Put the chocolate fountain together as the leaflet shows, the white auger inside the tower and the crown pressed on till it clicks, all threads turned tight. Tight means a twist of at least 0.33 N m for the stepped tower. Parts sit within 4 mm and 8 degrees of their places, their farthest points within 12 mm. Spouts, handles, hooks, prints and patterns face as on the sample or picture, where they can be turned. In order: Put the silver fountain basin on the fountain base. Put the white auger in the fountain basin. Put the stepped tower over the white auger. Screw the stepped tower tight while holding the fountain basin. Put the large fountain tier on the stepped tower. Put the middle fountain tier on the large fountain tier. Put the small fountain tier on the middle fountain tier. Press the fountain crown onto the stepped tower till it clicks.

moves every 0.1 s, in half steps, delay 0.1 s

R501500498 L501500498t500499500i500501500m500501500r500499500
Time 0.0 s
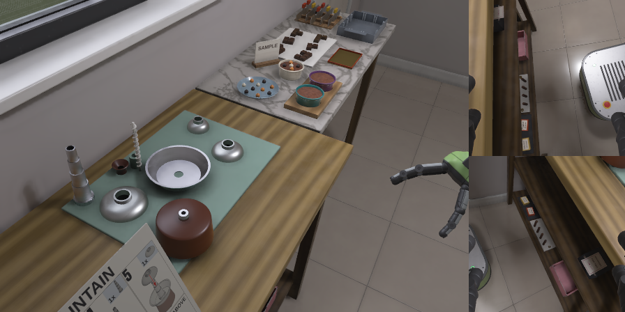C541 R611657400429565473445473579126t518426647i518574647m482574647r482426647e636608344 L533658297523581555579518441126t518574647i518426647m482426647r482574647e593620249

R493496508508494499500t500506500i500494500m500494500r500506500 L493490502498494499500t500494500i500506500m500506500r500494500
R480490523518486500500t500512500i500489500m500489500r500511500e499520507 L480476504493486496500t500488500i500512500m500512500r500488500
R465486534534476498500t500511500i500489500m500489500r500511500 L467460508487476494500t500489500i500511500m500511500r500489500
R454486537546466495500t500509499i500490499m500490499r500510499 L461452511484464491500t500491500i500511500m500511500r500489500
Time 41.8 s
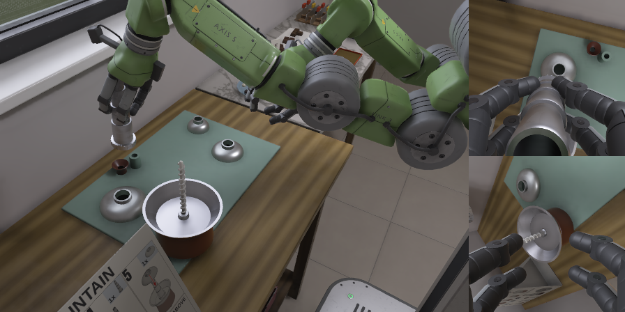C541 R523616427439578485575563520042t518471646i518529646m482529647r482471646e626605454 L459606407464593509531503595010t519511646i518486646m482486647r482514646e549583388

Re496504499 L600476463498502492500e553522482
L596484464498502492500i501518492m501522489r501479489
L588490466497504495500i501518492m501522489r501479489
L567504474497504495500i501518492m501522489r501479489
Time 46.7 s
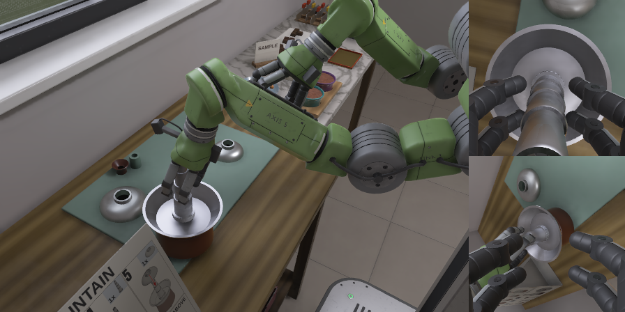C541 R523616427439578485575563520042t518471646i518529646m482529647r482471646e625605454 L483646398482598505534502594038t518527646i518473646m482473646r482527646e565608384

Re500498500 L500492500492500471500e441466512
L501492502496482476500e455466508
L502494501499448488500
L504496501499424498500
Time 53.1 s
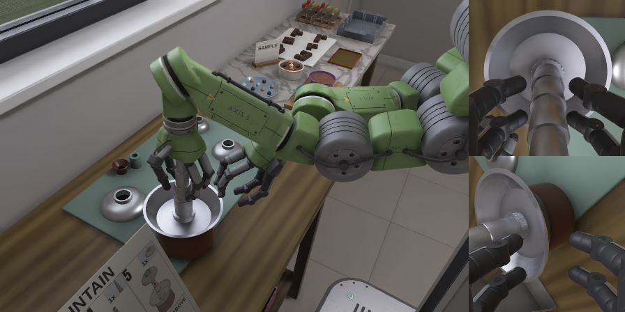C541 R508655404439578484575563519042t518471646i518529646m482529647r482471646e616612446 L483646397500600500405500531037t518527647i518474647m482474647r482527647e556606386

L504498501500384500500
L504498501500386500500
L502496501500386500500
L502498501500384500500
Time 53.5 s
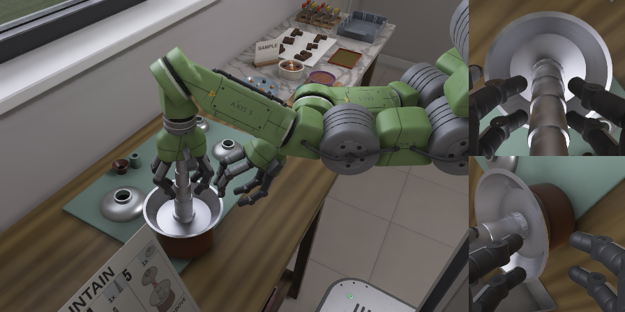C541 R508655404439578484575563519042t518471646i518529646m482529647r482471646e616612446 L483646397500600500413500451036t518526647i518474647m482474647r482526647e557601385

L502498501500384500500
L504498499500384500500
L504498499500384500500
L504498499500386500500
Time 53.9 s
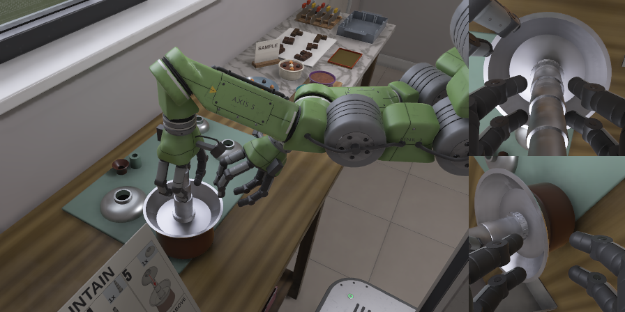C541 R508655404439578484575563519042t518471646i518529646m482529647r482471646e616612446 L483646397500600500477500403036t518526647i518474647m482474647r482526647e558597385

L504498501500386500500
L502498501500384500500
L502498501500384500500e498488501
L502498501500384500500
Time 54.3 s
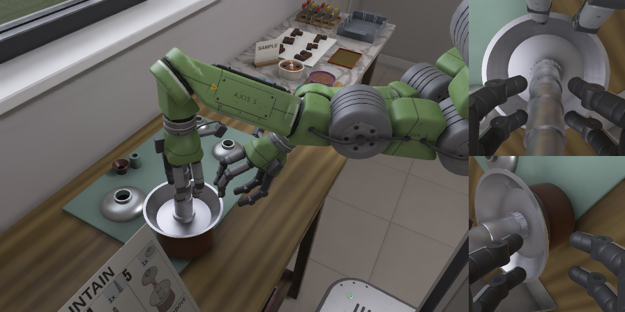C541 R508655404439578484575563519042t518471646i518529646m482529647r482471646e616612446 L483646397500600500556500417036t518526647i518474647m482474647r482526647e559593385

L502498501500384500500e498498501
L504496499500384500500e498502501
L504498499500386500500e498506501
L502496501500386500500e498500501
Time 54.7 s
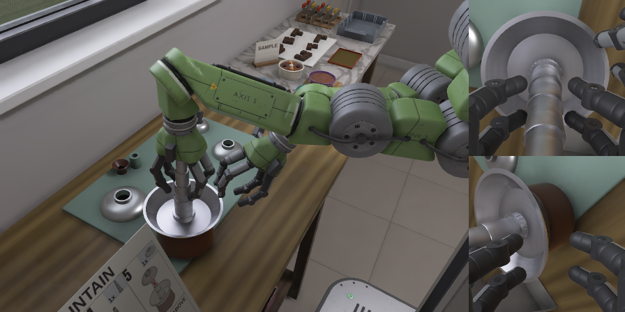C541 R508655404439578484575563519042t518471646i518529646m482529647r482471646e616613446 L483646397500600500599500484036t518526647i518474647m482474647r482526647e559593385

L502498501500384500500e498500501
L502498501500384500500e498498501
L504500501500384500500e500502500
L504498501498384501500e500502500
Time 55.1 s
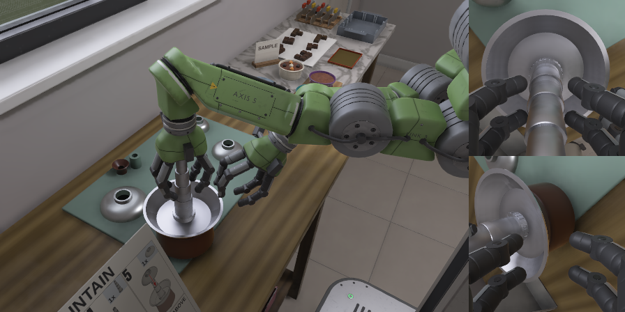C541 R508655404439578484575563519042t518471646i518529646m482529647r482471646e616613446 L483646397500600501579500562036t518526647i518474647m482474647r482526647e559592385

L504498499498384501500e498500501
L502496499500384500500e498500501
L502498501501384502500
L502498501500386500500
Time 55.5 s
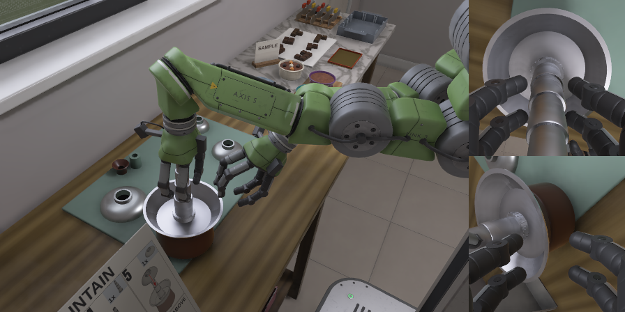C541 R508655404439578484575563519042t518471646i518529646m482529647r482471646e616613446 L483646397500600500508500600036t518526647i518474647m482474647r482526647e559592385

L504498501500416500500e498490501
hold
L504498501498492501500
hold
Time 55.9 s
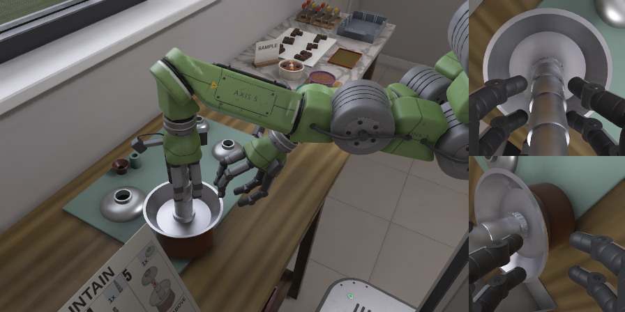C541 R508655404439578484575563519042t518471646i518529646m482529647r482471646e616613445 L483646397500600500471500596036t518526647i518474647m482474647r482526647e559591385

L502498501500500500500
Lt500499500i500501500m500501500r500499500
L504498499500504500500t500493500i500507500m500507500r500493500
L504498499500508500500t500488500i500512500m500512500r500488500
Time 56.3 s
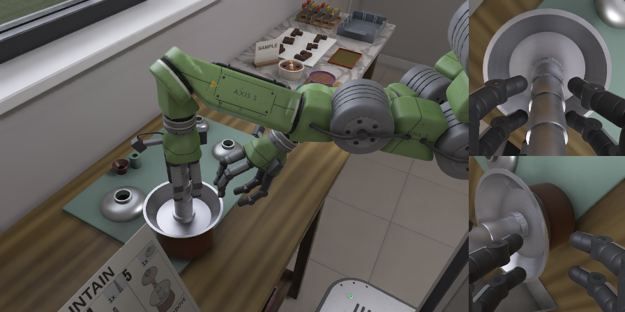C541 R508655404439578484575563519042t518471646i518529646m482529647r482471646e616613445 L483646397500600500472500596032t518524647i518476647m482476647r482524647e559591385

L504498499500510500500t500488500i500512500m500512500r500488500
L502498501500512500500t500495498i500508497m500508497r500492497
L502500501500520500500t500486493i500521490m500521490r500480490
L504504501501530502500t500478488i500530482m500529483r500471483
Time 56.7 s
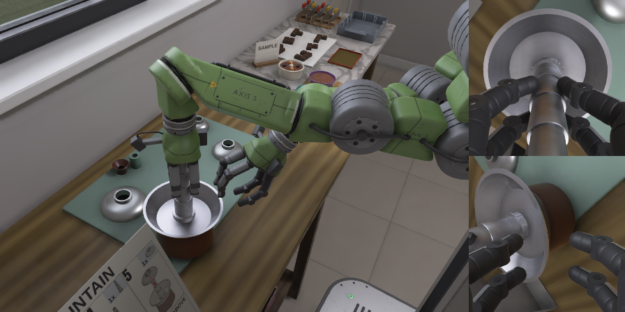C541 R508655404439578484575563519042t518471646i518529646m482529647r482471646e616613445 L483646397501600500481500598012t518515645i518487645m482489644r482511644e559591385

L504504501501556502500t500480490i500528484m500525486r500475486
L504504501500586500500t499481491i500528484m500524486r500474486
L504504501500606500500m500524486
L504506501500612500500t499479488i500532480m500528482r500470481
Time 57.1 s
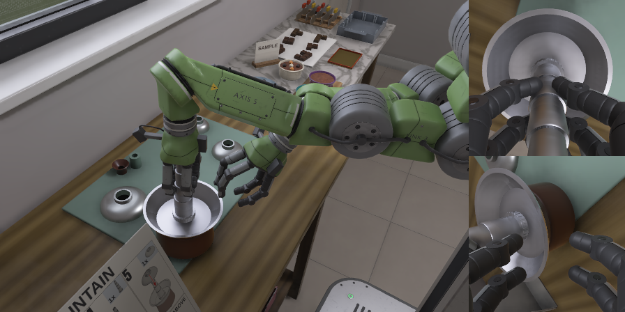C541 R508655404439578484575563519042t518471646i518529646m482529647r482471646e616613445 L483646397500600500535500594007t519511644i518488644m482491643r482510643e559594385

L504508501500614500500t499476486i500536476m500532478r500466478
L504508501499614498500t499475484i500538473m500534476r500464475
L504508501499612498500
L504508501501612498500t498477485
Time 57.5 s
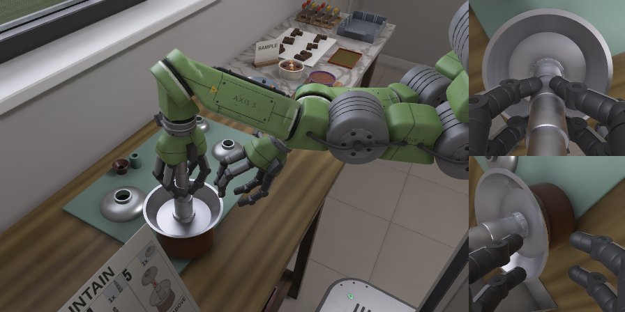C541 R508655404439578484575563519042t518471646i518529646m482529647r482471646e616613445 L482646397500600499592501540004t520509643i518488644m482492643r482510643e558597385

L507508502501612498500
L507508502501612498500
L507508502501614498500
L507508502501612498500
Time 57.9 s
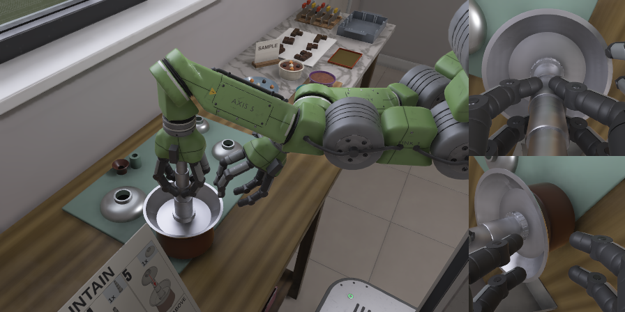C541 R508655404439578484575563519042t518471646i518529646m482529647r482471646e616613445 L482646397499600500593500463004t520509643i518488644m482492643r482510643e557600385

L506508500499612498500
L508506500499612498500
L508506500499614498500
L506506500499614498500
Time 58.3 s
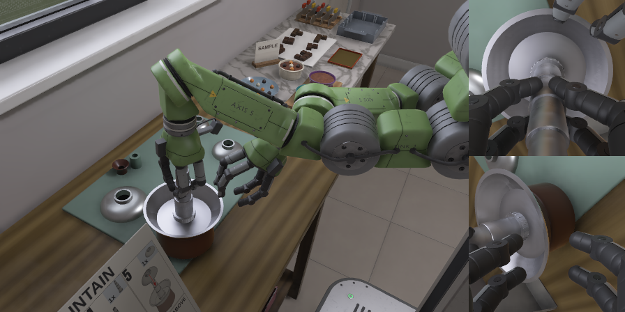C541 R508655404439578484575563519042t518471646i518529646m482529647r482471646e616613446 L482646398499600500538501407004t520509643i518488644m482492643r482510643e557604385

L506506500499612496500
L506506498499612496500
L506506498499612498500e498504501
L506506498498612499500
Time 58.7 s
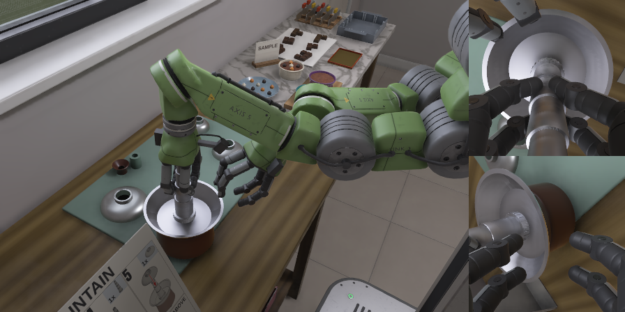C541 R508655404439578484575563519042t518471646i518529646m482529647r482471646e616613445 L483647398499600501460501408004t520509643i518488644m482492643r482510643e556606385

L506506498498612499500e498504501
L506506498498612499500e498504501
L505506497498612499500e498500501
L503506497498612501500e498502501
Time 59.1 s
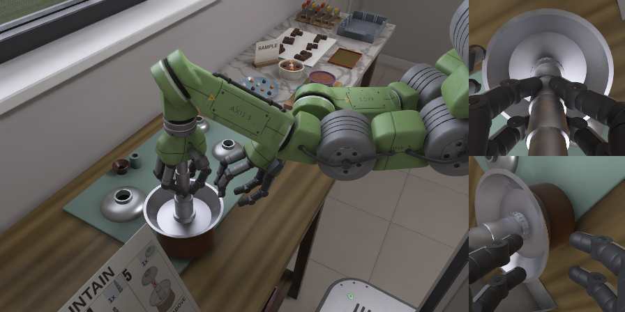C541 R508655404439578484575563519042t518471646i518529646m482529647r482471646e616612445 L483647398500600501407500464004t520509643i518488644m482492643r482510643e556606386

L503506497498612501500e498504501
L504506499498612501500e499504502
L504506499498612501500
L504506499498612501500
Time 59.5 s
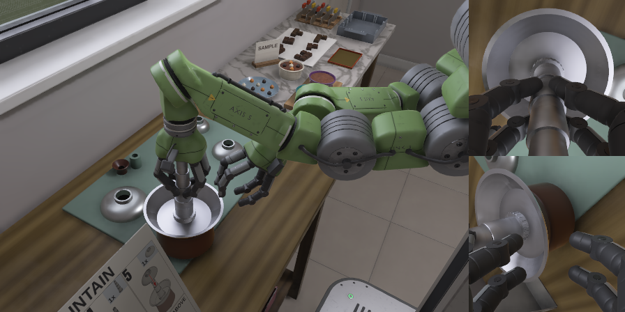C541 R508655404439578484575563519042t518471646i518529646m482529647r482471646e616612445 L483647398500600501409500542004t520509643i518488644m482492643r482510643e556607386

L502506499498612501500
L502504499498612501500
L502504499500580500500
L502504499501538502500
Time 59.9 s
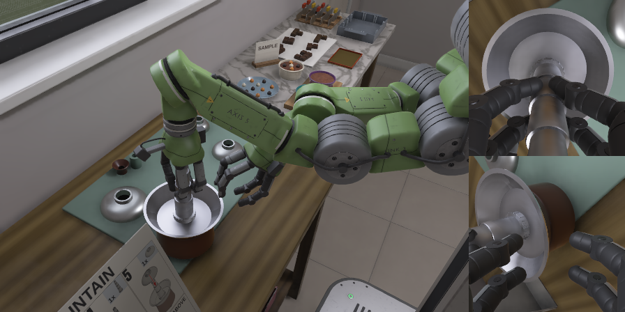C541 R508655404439578484575563519042t518471646i518529646m482529647r482471646e616612445 L483647397501600500459500591004t520509643i518488644m482492643r482510643e554609386

hold
hold
R493512498t500501500i500499500m500499500r500501500 L502504499500496500500i500538474
R484526496t500505500i500495500m500495500r500505500 L502504499500494500500t499483490i500532480m500528482r500470481
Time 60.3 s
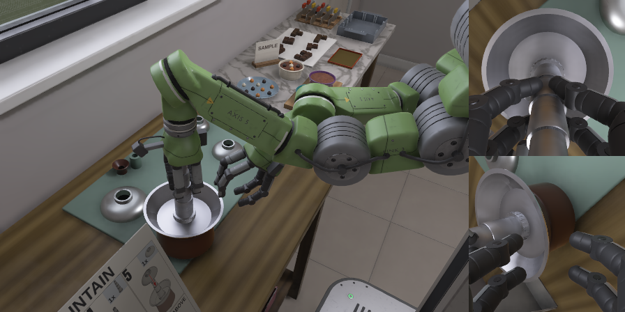C541 R507656404439578484575563519041t518471646i518529646m482529647r482471646e616612445 L483647397501600500463500593004t520509643i518488644m482492643r482510643e554609386

R480532495 L502502499501494502500t499498498i500513494m500509495r500489495
R480530495t500505500i500495500m500495500r500505500 L502498501501492502500t499513503i500491501m500488502r500510502
R482526496t500505500i500495500m500495500r500504500 L502496501501484502500t499517503i500485502m500482503r500516503
R487520497t500505500i500495500m500495500r500504500 L504494501498470501500t499517503i500483503m500480504r500518503
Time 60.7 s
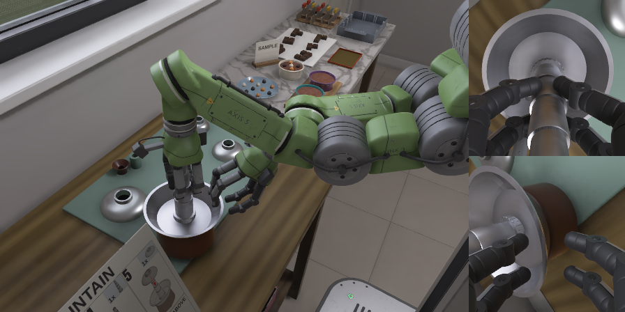C541 R503662402439578484575563519029t518478646i518523646m482523647r482477646e612612444 L483647397500600501457500590021t520520645i518483645m482484644r482517645e555609386

R493512498t500505500i500495500m500495500r500504500 L504494501498438501500t499508501r500512502
R500502500501500502500t500505500i500495500m500495500r500504500 L504494501500404500500t499501501i500497501m500496501r500504501
Rt500505500i500495500m500495500r500504500 L506496500501388502500i500501500m500501500r500499500
Rt500505500i500495500m500495500r500504500 L504496499500384500500
